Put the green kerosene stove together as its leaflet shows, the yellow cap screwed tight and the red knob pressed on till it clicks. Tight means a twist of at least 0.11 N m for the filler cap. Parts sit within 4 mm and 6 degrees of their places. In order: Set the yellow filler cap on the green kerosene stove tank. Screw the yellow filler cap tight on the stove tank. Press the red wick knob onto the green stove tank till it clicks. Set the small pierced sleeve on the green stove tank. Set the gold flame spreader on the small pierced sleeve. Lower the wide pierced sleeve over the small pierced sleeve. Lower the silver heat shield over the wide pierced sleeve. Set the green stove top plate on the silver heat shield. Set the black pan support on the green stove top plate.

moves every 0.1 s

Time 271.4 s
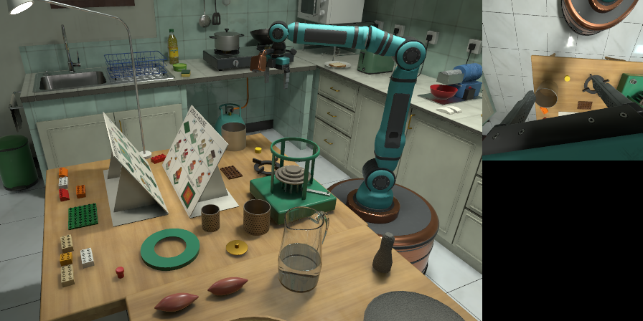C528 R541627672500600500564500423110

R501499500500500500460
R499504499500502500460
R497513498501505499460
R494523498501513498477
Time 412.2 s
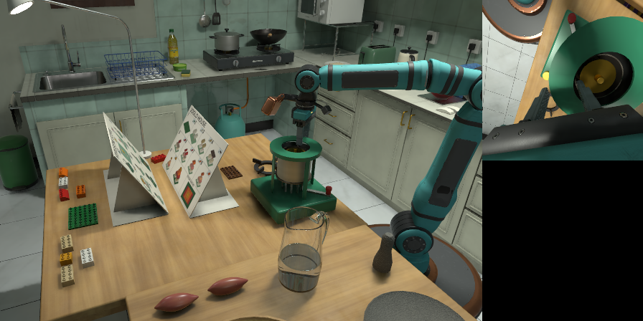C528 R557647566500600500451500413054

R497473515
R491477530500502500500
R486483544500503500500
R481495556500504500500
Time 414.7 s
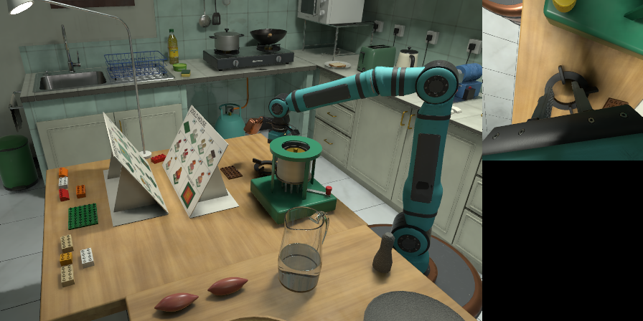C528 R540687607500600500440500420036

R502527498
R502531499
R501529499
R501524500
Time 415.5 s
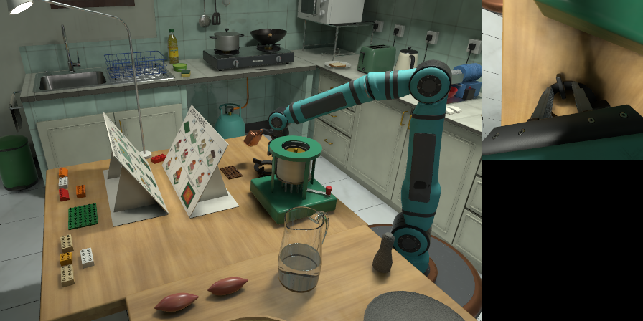C528 R541701606500600500440500420036

hold
R501499500500500500464
hold
hold
hold
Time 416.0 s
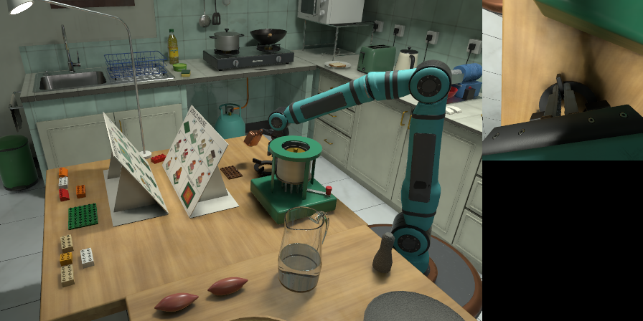C528 R541701606500600500440500420007

hold
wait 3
R501488500
R501476500
R502457498
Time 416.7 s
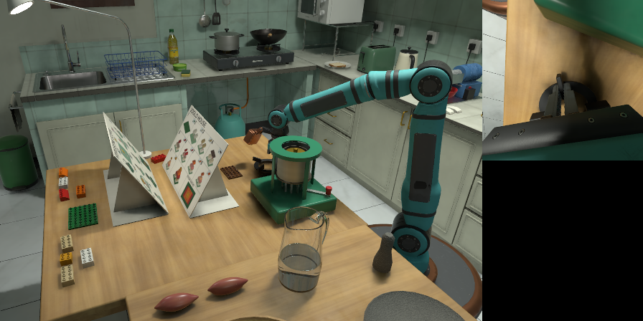C528 R541697606500600500440500420007

R502441496
R503428492500502501500
R503421489500504501500
R505418483500508500500
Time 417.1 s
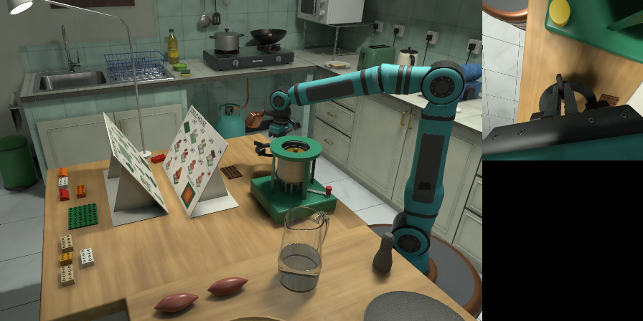C528 R541675604500600500438500421007

R506417479500511500500
R507419473500514500500
R508421468500515501500
R509425461500515501500
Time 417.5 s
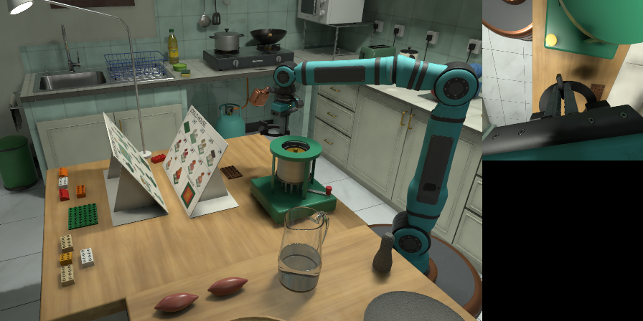C528 R543650595500600500427500432007

R511430454500515501500
R512438444500515500500
R514448436500516500500
R515460429500516500500
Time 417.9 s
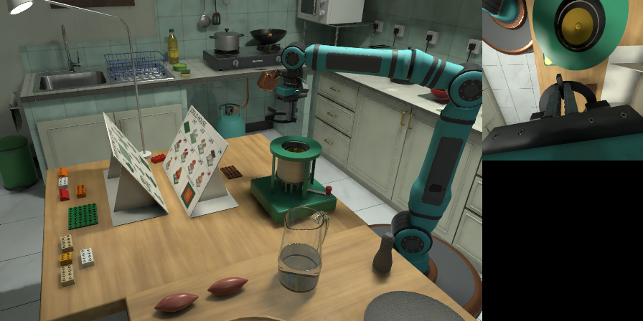C528 R547631577500600500416500445007

R515473424500515500500
R515486423500513500500
R514498426500511500500
R513507436500508501500
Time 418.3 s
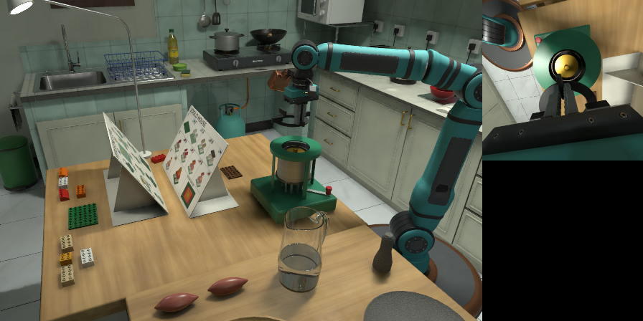C528 R551626553500600500409500458007

R511513447
R509517462
R506518474
R503517486
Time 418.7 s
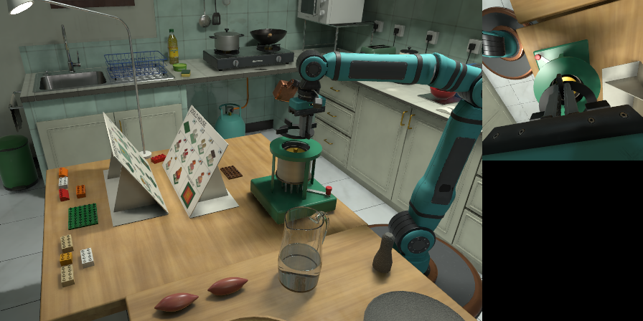C528 R553631541500600500408500461007

R502513494500500500500
R501508498
R501504500
hold
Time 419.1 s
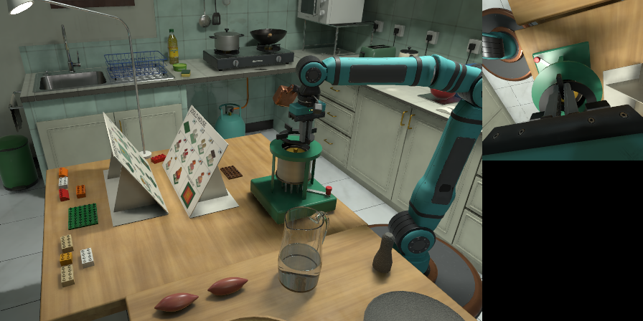C528 R553635539500600500408500461007

hold
hold
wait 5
R500506500501501500500
R500514501501502500500
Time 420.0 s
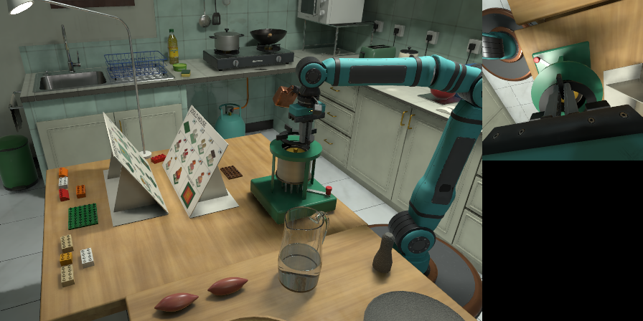C528 R553636539500600500408500461007

R500518501
R501517501500502501500
R501514500
R501511500
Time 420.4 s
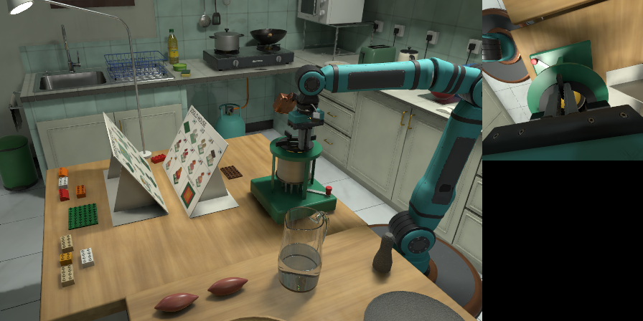C528 R553643539500600500407500463007

R501507500
hold
hold
hold
R501500500500500500516
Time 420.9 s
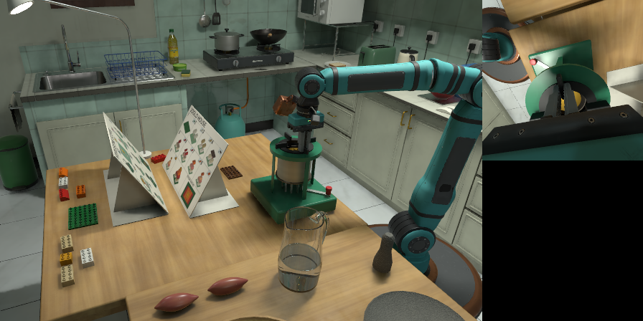C528 R553644539500600500407500463007

hold
hold
hold
R501494501
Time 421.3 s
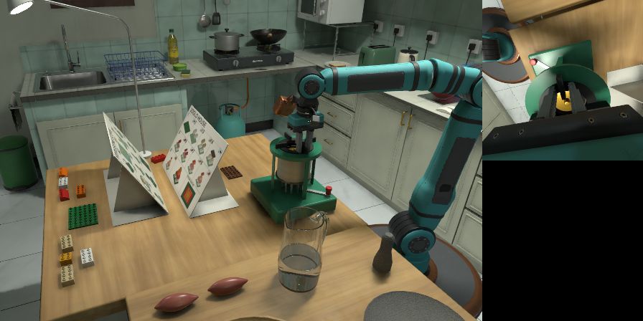C528 R553644539500600500407500463023

R501486501
R501475501500500500540
R501463500500500500540
R501454500500500500540
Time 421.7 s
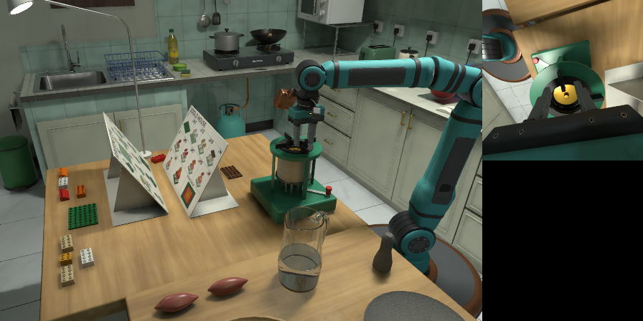C528 R553636539500600500407500463055

R501447500500500500540
R502446500500500500540
R502448500500500500526
R502455500
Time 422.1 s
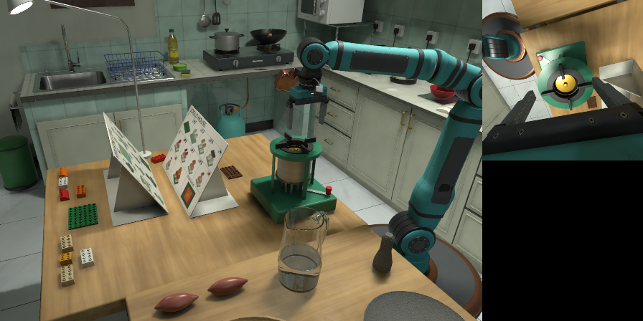C528 R553619539500600500407500463110

R501464501
R501476501
R501486501
hold
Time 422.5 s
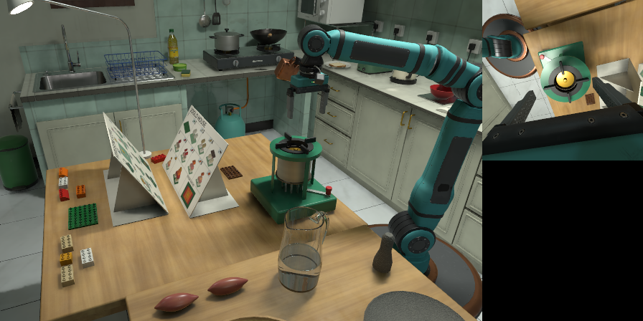C528 R553612540500600500407500463110

hold
hold
hold
hold
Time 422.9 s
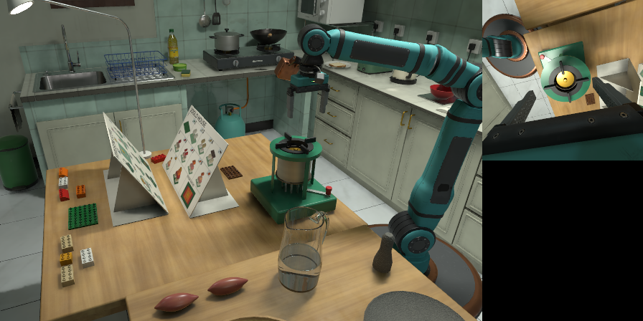C528 R553612540500600500407500463110

hold
hold
hold
hold
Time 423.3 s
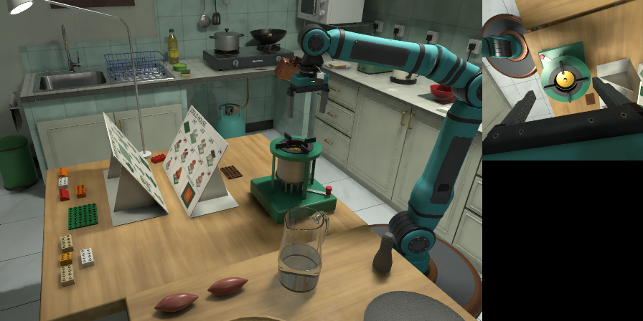C528 R553612540500600500407500463110

done
